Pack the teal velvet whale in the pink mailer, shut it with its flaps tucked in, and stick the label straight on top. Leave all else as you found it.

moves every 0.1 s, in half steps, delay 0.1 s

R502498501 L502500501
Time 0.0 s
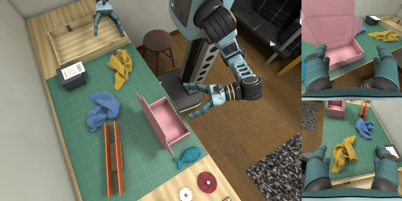C565 R444636415516557419408478467112t519434631i519566631m481566631r481434631e476641513 L538642316408539498494491599112t519566631i519434631m481434631r481566631e602655385

R502494501 L502494501
R502480501e500482500 L502480501e501482498
R502462501e500464500 L502460501e501464498
R502446501e500448500 L502446501e501450498
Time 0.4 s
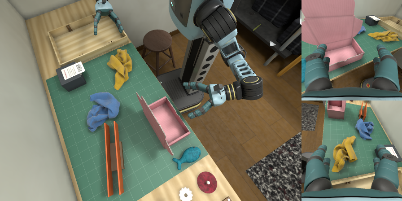C565 R444634415516557419408478467112t519434631i519566631m481566631r481434631e476640513 L538641316408539498494491599112t519566631i519434631m481434631r481566631e602654384

R502444501e500446500 L502444501e500446500
R502454501e502450501 L502454501e498448503
R502472501 L502472501e498466503
Le498482503
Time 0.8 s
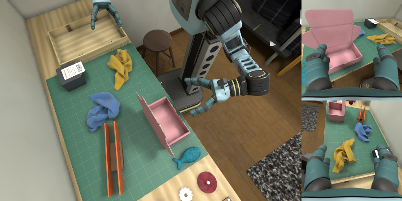C565 R444626415516557419408478467112t519434631i519566631m481566631r481434631e476632513 L538632316408539498494491599112t519566631i519434631m481434631r481566631e602646384

hold
hold
hold
B499502501
B496508502
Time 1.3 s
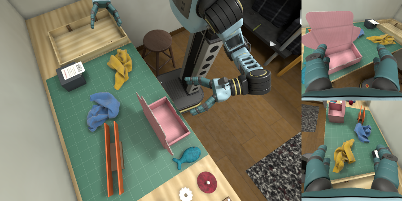C565 R444625415516557419408478467112t519434631i519566631m481566631r481434631e476630513 L538631316408539498494491599112t519566631i519434631m481434631r481566631e602644385

B491518505
B485528508
L509502492 B480536511
B476543513
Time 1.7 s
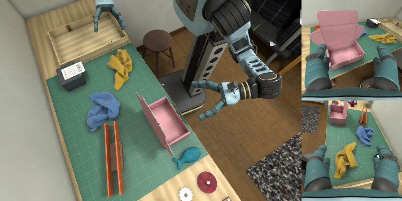C565 R451625406517556419409478465112t519434631i519566631m481566631r481434631e481630507 L547631310408539496492491599112t519566631i519434631m481434631r481566631e608644380

B473549514
B471554515
B469557517
B468559518
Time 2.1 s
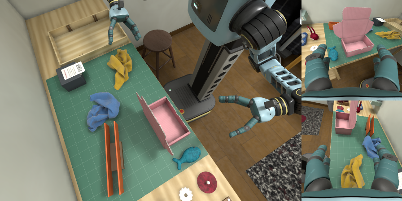C565 R472625385521557420410478461112t519434631i519566631m481566631r481434631e495630488 L571631293408539492488491599112t519566631i519434631m481434631r481566631e628643367

B467560518
B468559517
R502498501 B470556516
B472552515
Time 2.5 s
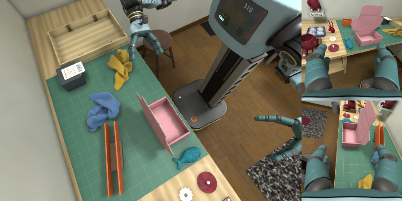C565 R497625361525557422413478457112t519434631i519566631m481566631r481434631e514630466 L601632274409539488483491598112t519566631i519434631m481434631r481566631e654644351

B475546514
B479539512
B483531509
B487523507
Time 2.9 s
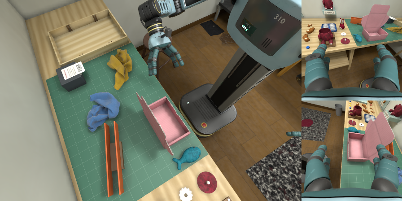C565 R516625344528557423414478453112t519434631i519566631m481566631r481434631e530630449 L623632262409539484479491597112t519566631i519434631m481434631r481566631e674644340

B492514504
hold
hold
hold
